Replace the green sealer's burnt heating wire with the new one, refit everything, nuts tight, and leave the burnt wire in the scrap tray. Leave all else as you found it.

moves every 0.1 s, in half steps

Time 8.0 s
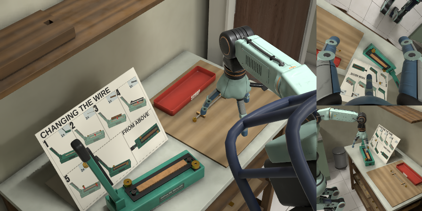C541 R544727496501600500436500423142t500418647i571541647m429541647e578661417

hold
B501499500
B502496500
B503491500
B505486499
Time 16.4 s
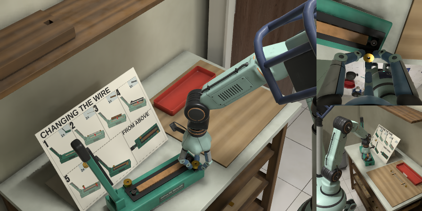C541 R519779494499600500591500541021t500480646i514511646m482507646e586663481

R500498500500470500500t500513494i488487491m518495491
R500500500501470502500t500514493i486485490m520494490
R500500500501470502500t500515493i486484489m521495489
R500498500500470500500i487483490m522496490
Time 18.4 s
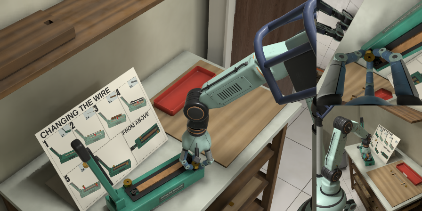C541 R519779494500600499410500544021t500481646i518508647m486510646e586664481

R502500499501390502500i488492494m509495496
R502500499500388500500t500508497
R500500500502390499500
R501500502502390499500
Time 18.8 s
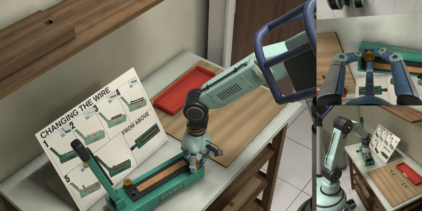C541 R519779494500600499404500474021t500481646i517509647m485510646e586664481

R503500501500388500500
R503500501500390500500
R501500502502390499500
R501500502503390501500
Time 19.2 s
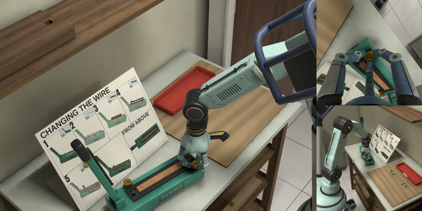C541 R519779494501600500463500407021t500482646i517509647m485511647e586664481

R503500501501388502500
R503500501500392500500m510493495
R501500502502390499500i488491493
R501500502503390501500
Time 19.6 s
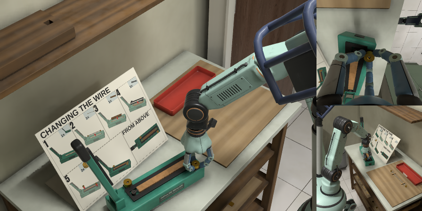C541 R519779494501600500545500410021t500481646i516509647m484510647e586664481

R501500502501392502500
R501500502500408500500
R501500502500428500500
R499500503500460500500i490491494m511496495
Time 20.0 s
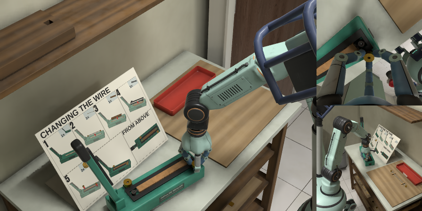C541 R519779494500600501589500455021t500481646i515509646m484509647e586663481

hold
hold
hold
R501498502t500504498i495495497m506498497
R501496502500504500500t500499500i499500500m501500500
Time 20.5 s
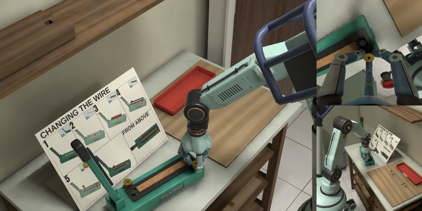C541 R519779494500600500594500465022t500480646i515509646m483509647e586663481

R500496500500522500500t500498500i502501500m498501500
R498496501500548500500t500496500i504502500m497502500
R498498501500578500500m497502500
R500500500500600500500t500498500m498501500
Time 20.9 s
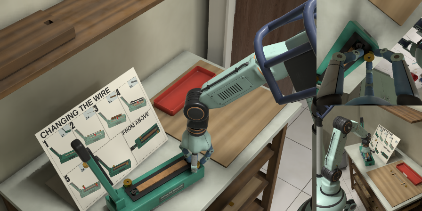C541 R519778494500600501570500429030t500476647i519511646m480511647e587663481

R500500500500608500500i502501500m498501500
R500500500500610500500
R500500500499610498500
R500500500499610498500
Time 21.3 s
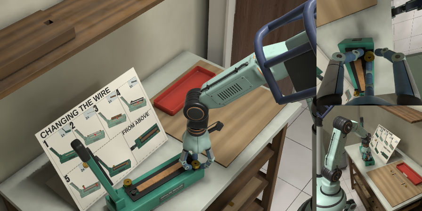C541 R519778494501600500495500400032t500476647i520512646m478512647e586663481

R500500500500610500500i501500500m500500499
R500500500500610500500
R500500500498610501500
R498500501498610501500
